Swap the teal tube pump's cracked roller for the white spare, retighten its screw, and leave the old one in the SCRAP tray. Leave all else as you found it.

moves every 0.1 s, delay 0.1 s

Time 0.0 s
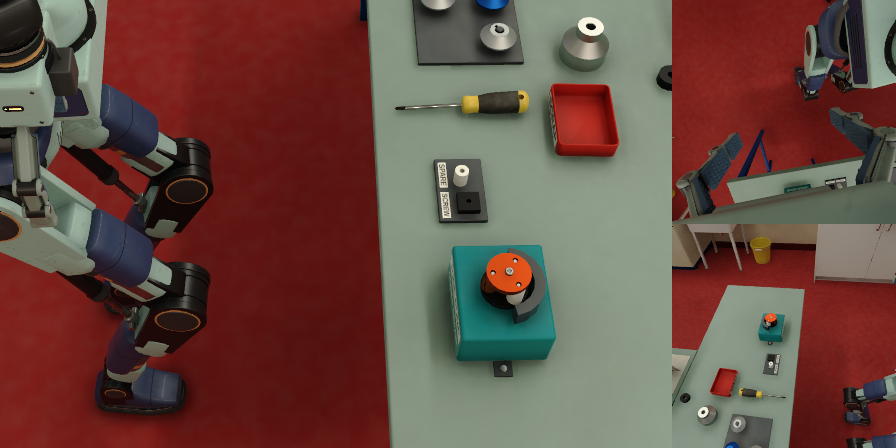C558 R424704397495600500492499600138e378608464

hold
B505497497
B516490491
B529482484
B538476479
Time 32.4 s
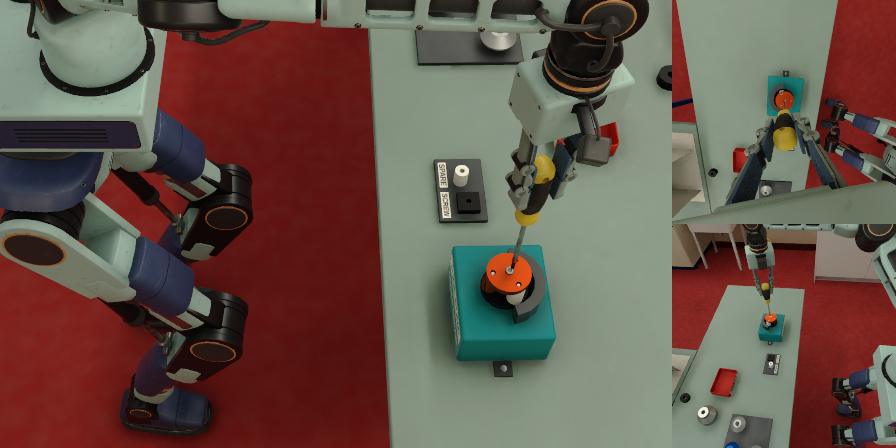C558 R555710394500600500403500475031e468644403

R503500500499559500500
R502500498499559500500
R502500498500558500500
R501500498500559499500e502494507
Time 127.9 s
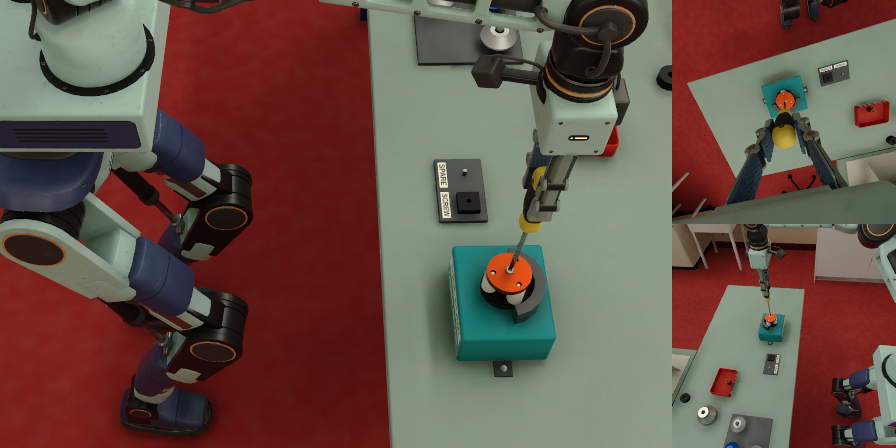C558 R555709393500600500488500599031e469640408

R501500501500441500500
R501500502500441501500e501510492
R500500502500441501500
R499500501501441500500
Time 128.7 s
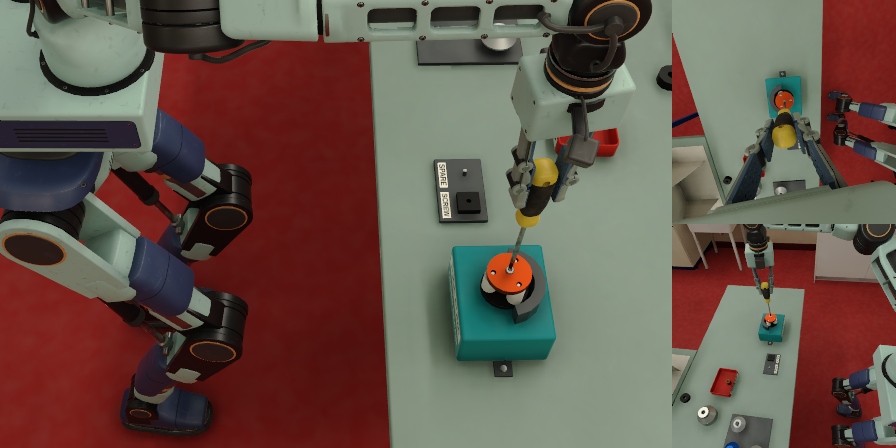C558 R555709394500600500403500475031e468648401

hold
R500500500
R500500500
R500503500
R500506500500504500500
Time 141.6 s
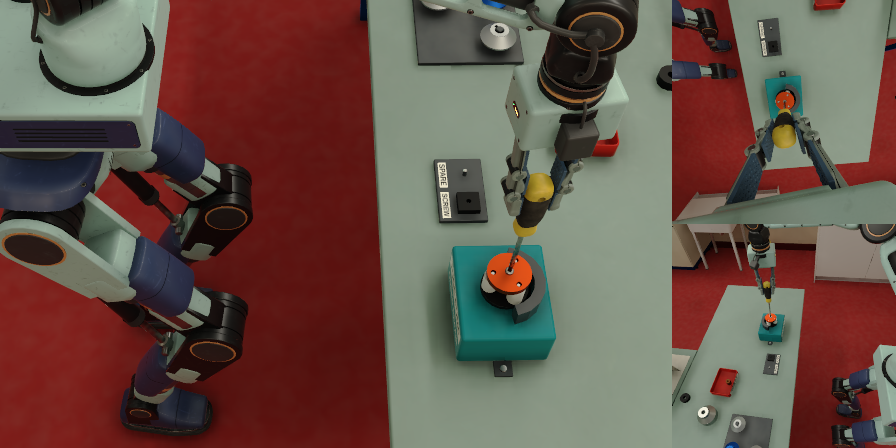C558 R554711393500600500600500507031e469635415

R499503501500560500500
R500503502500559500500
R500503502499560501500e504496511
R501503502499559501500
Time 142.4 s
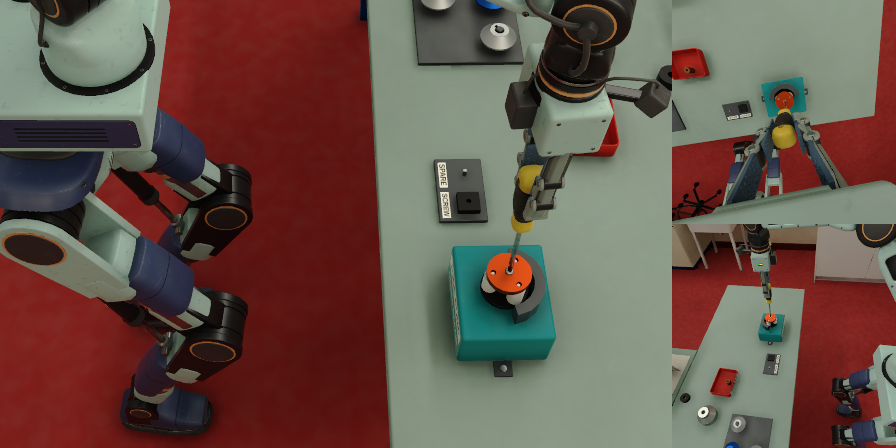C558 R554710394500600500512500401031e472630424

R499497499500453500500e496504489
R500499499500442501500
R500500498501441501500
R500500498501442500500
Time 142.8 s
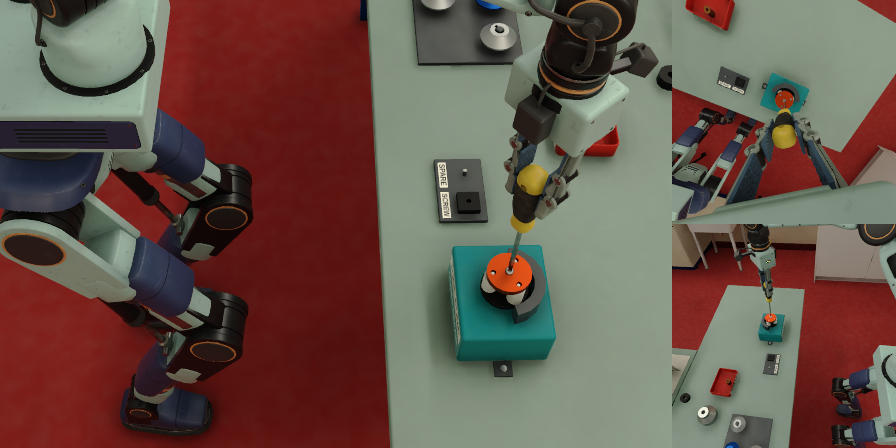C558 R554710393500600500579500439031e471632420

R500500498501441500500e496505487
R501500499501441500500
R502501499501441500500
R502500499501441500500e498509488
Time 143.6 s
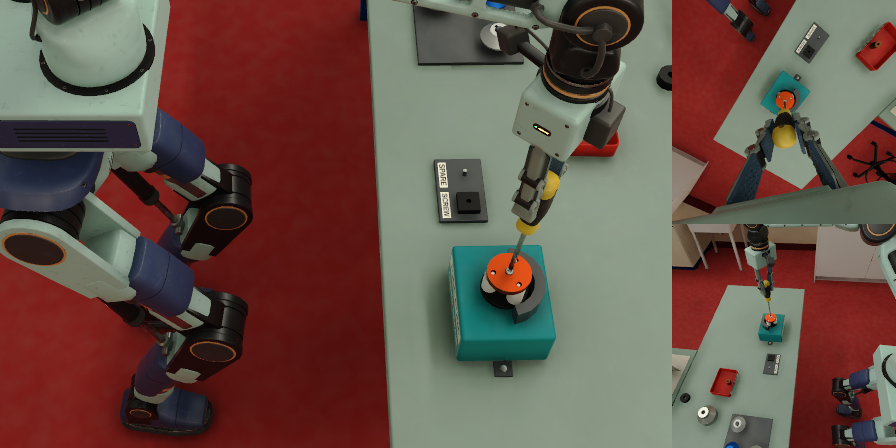C558 R555710393500600500543500590031e469638410

R501500501500441500500
R501500502500440500500e500509491
R501500502500440501500
R501500501501442501500
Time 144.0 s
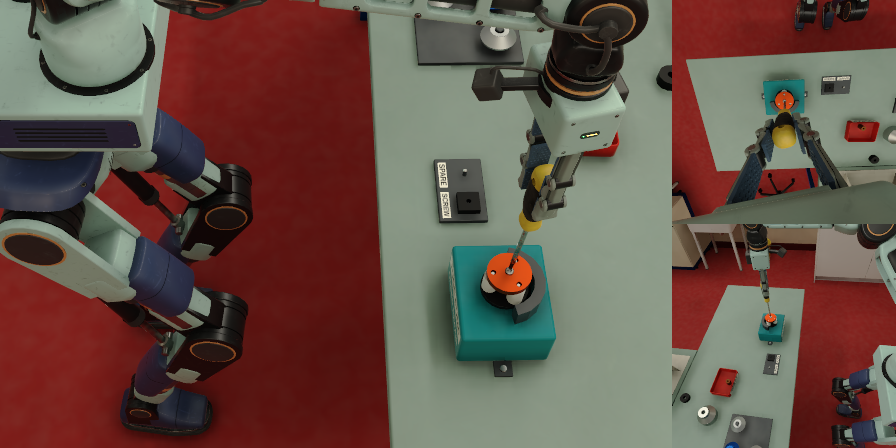C558 R556710393500600500456500590031e469642406

R501499502501442500500e499509491
R500500502500441500500
R499500501500441500500
R499500502501440500500e498510491
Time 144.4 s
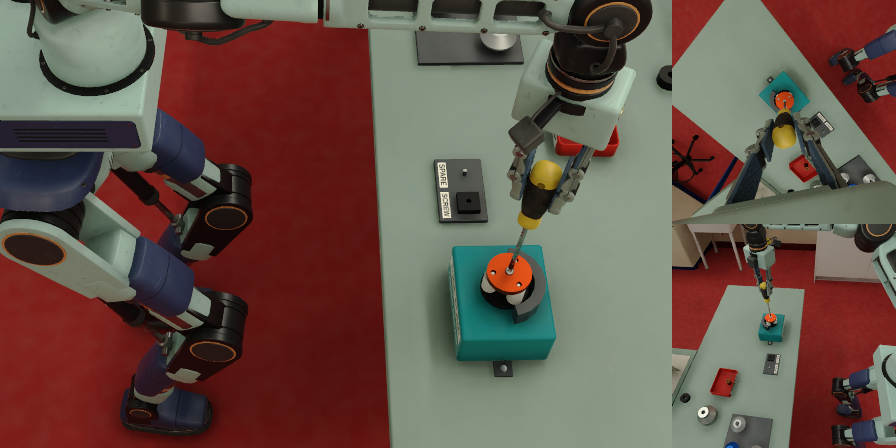C558 R556710394500600500403500523031e468645403

R499500501501445500500
R500500500500466500500
R500499500500488500500
hold
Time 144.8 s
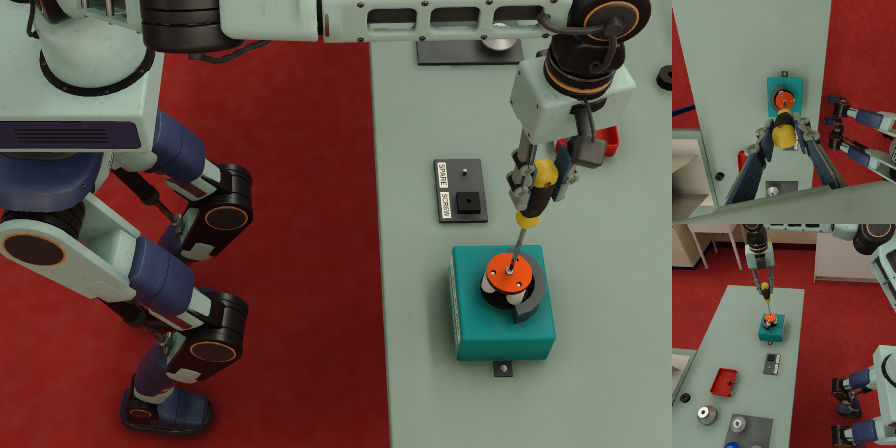C558 R556710394500600500404500470031e468648401

hold
R499504500500500500500
R499507500500504500500
R500506499500525500500
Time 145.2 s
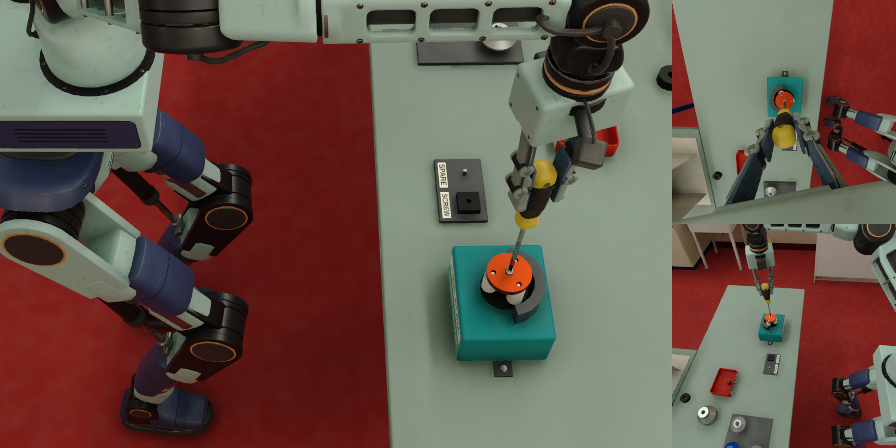C558 R555711394500600500404500472031e468648400

R501503499500547500500e502495504
R501503499499558501500
R501503499499559501500
R500503498499560500500e501493507
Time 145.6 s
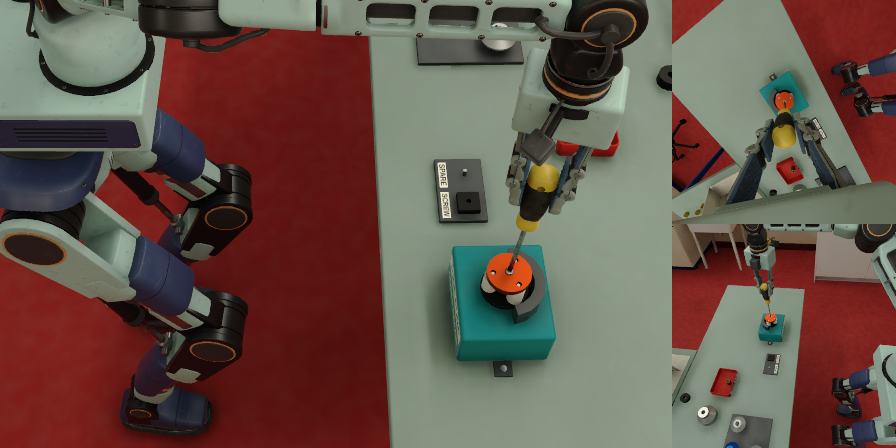C558 R556711393500600500412500548031e468644403

R500503498500560500500
R499503498500560500500
R499503499499560501500e501492509
R499503500499560501500
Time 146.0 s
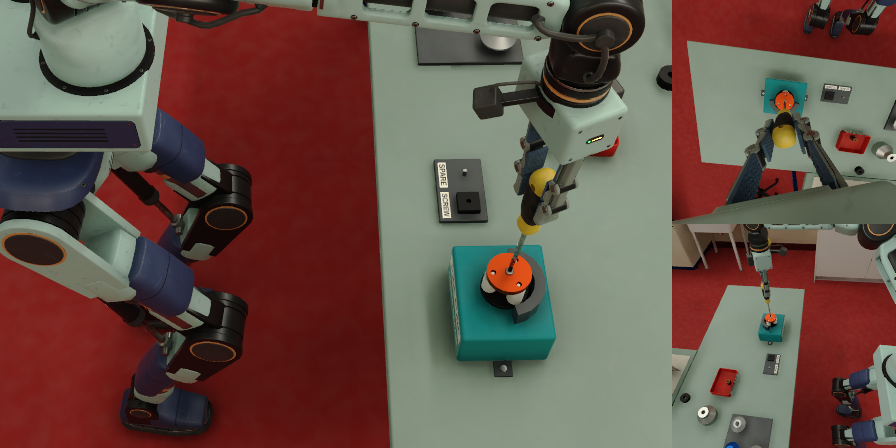C558 R555711393501600500471500596031e468642406

R499503499500560501500
R498503499500559500500
R498503500499559501500e501493509
R498503501499559501500
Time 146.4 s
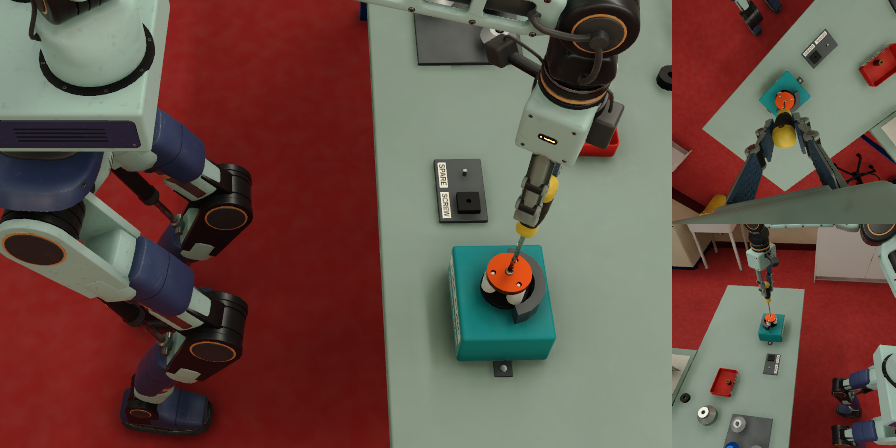C558 R555711392501600500557499582031e468638410

R498503501500560501500
R498503501500560501500e502494511
R499503502499559501500
R499503502499560501500
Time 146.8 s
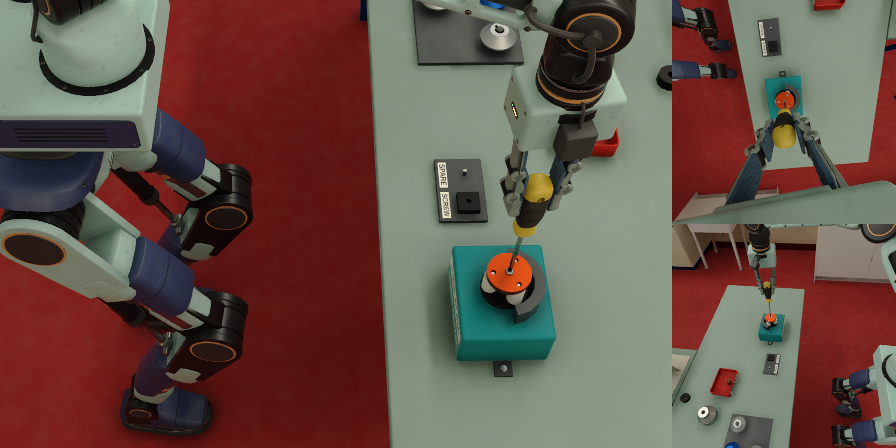C558 R554711393501600500600499496031e469634416

R499503502499560501500e503495510
R499504502500560501500
R500504501500560501500
R500504502499560501500
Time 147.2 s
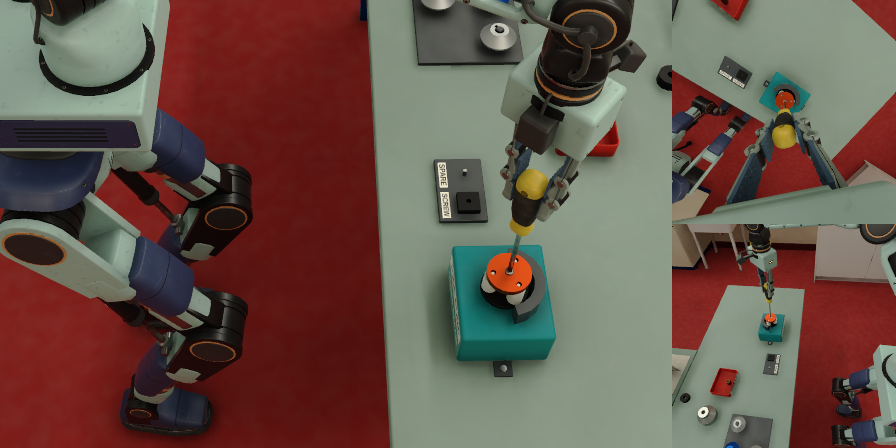C558 R554711393501600501559500419031e471631421

R501503502499555501500e505498511
R500500501499535501500
R500496500500510501500
R499495499500478501500
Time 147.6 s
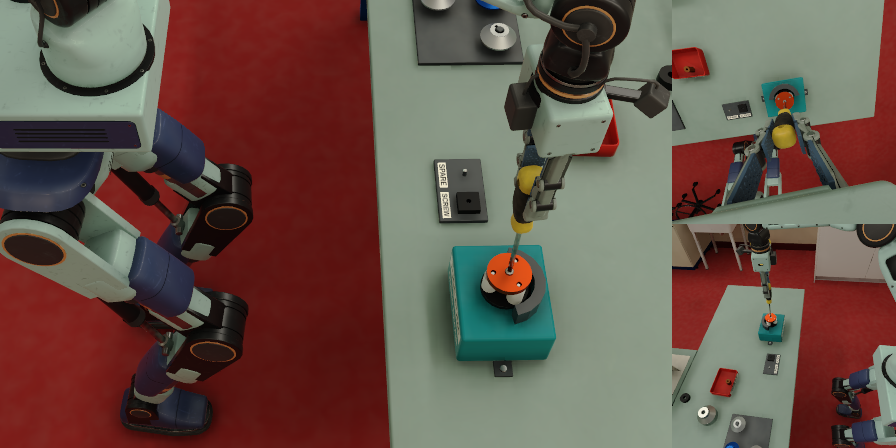C558 R554711394501600500511500401031e472631424

R499497499500453500500
R500500499501443500500e495503488
R500500499501441500500
R500500498501440500500
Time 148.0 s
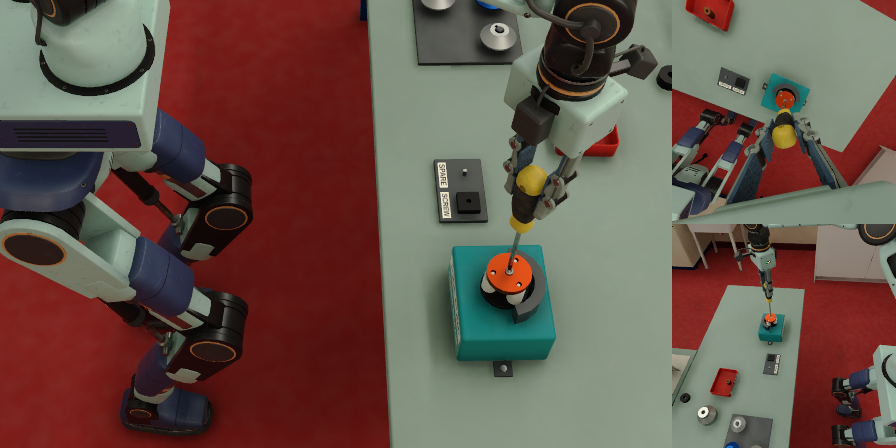C558 R554710393500600500579500439031e470632420

R500500498501442500500e497507488
R501499498500442500500
R501500499501440500500
R502500500501441500500e498508488
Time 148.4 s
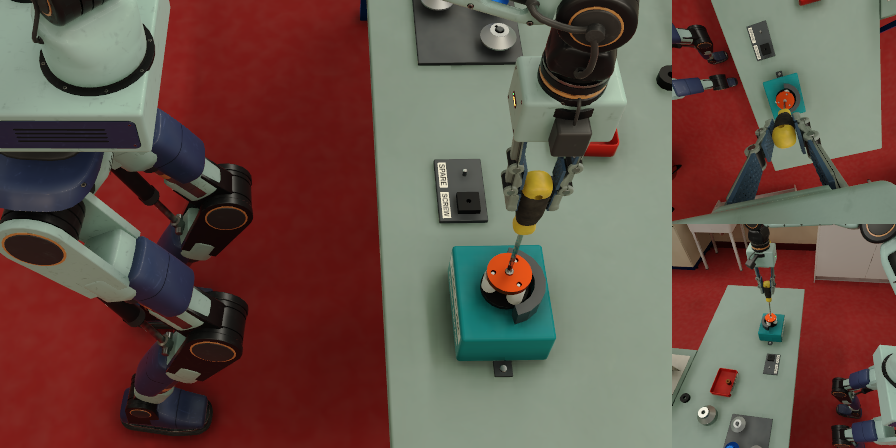C558 R554710393500600500599500512031e469634416

R502500499500442500500
R502500499500442500500
R502500500501440500500e499509489
R502500501501440500500
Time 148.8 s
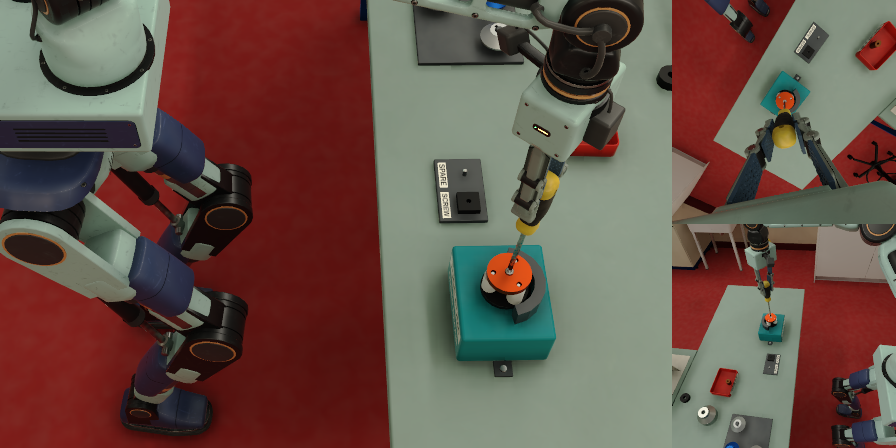C558 R555710393500600500553500585031e469637412

R501500501500442500500e499509490
R501500502500441500500
R501500501500440500500
R501499501501441500500e500509491
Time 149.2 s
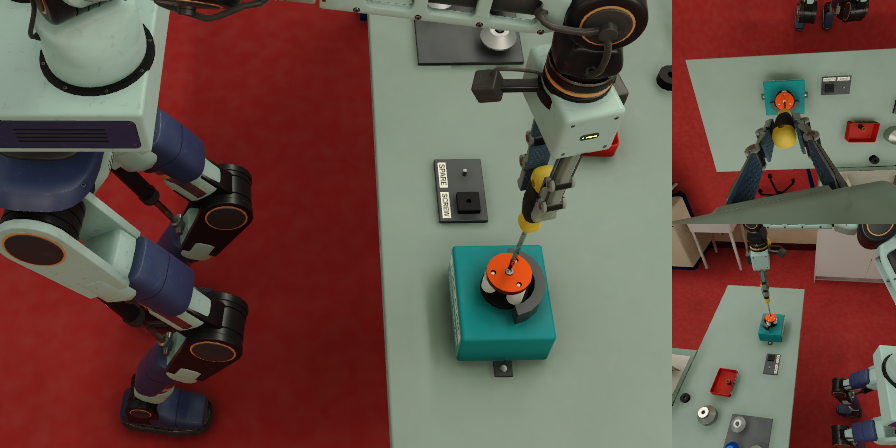C558 R556710393500600500456500590031e468642406

R500499502501442500500
R500500502500442500500
R499500502500442500500e499510491
R499500502500441500500
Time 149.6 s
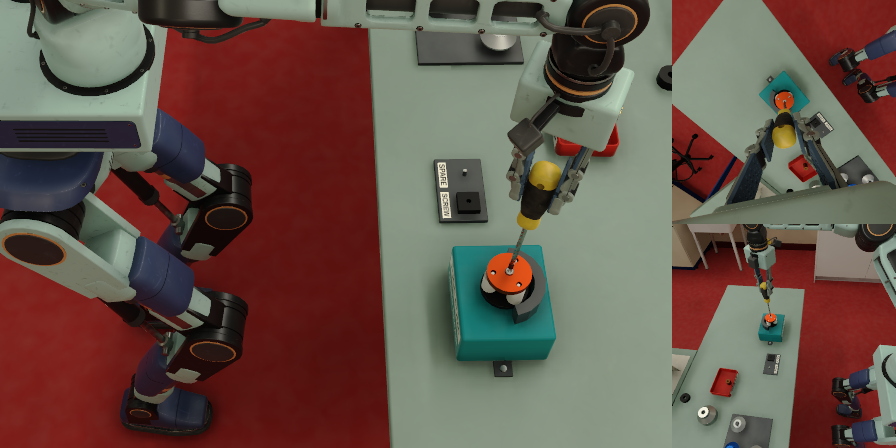C558 R556710394500600500403500523031e468645403

R499500501500444500500
R500500500500465500500
R500500500
hold
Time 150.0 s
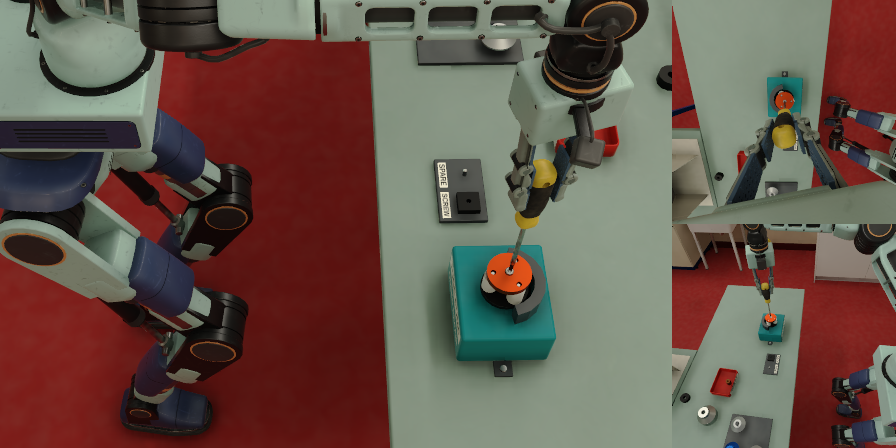C558 R555710394500600500405500470031e468647401

R500500501500500500500
hold
R500503500
R500506500500504500500
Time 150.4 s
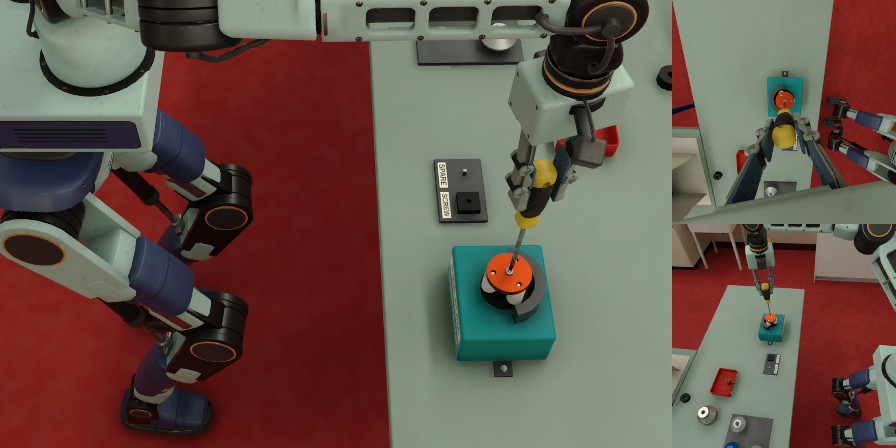C558 R555711394500600500405500470031e468647401

R500505499500524500500e501500500
R501502499500546500500e501496504
R501502499500557500500
R501503499499559500500
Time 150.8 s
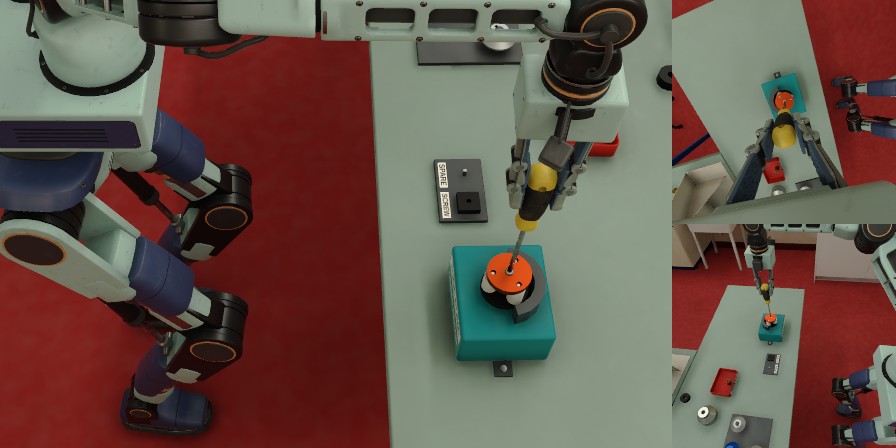C558 R555711394500600500401500516031e468647401

R500503499499559500500e501493506
R500503498500559500500
R499503498500559500500
R499503499500559500500
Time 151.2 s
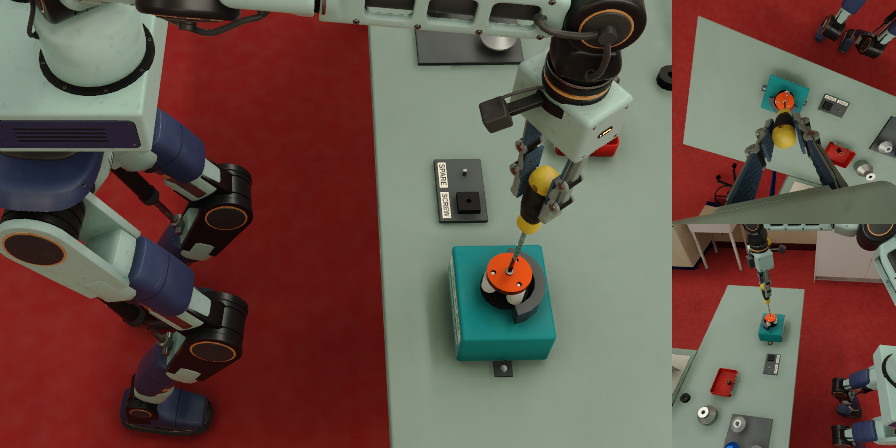C558 R555711393501600500460500592031e468642406

R499503499500559501500e502493509
R499503499500559501500
R498503500500560501500e501493509
R498503500499560500500
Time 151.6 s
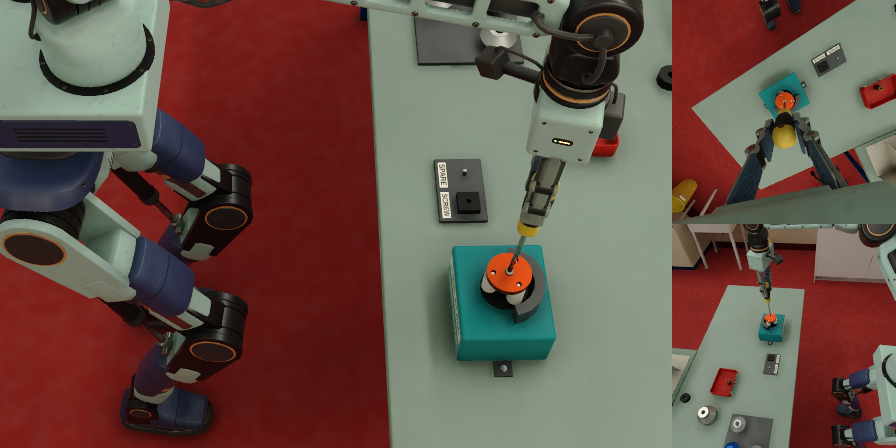C558 R555711393501600500545500589031e469638410

R498503501500560501500
R498503501500559501500e502494509
R499503501500559501500
R498503501500560500500
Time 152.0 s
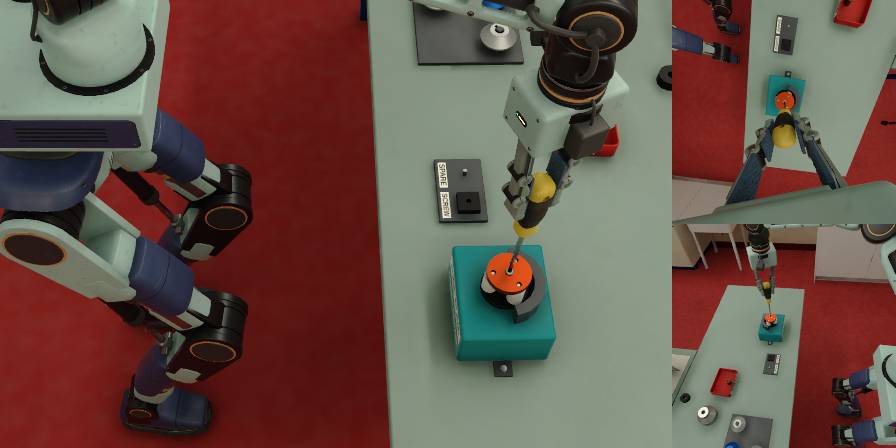C558 R554711393501600500598499520031e469635414

R499503502499559501500e503494511
R499503502499555501500
R500503501500536501500
R499503500
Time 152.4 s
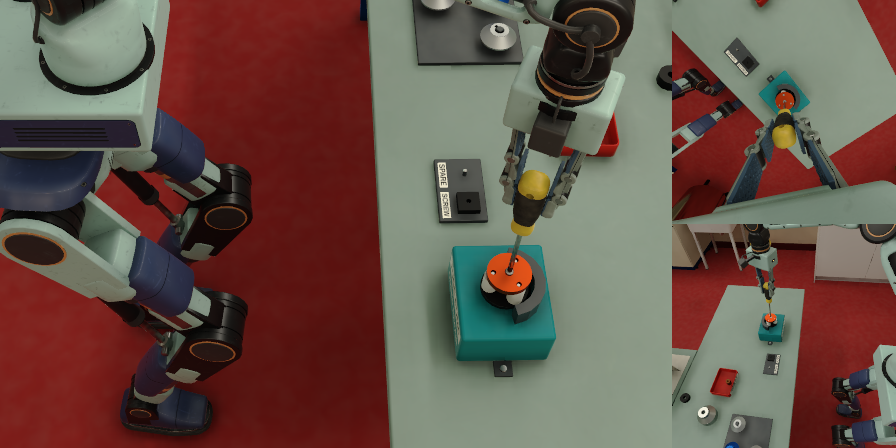C558 R554711393500600500587499451031e470632419

hold
hold
R499496499500499500500
R499488500500494501500
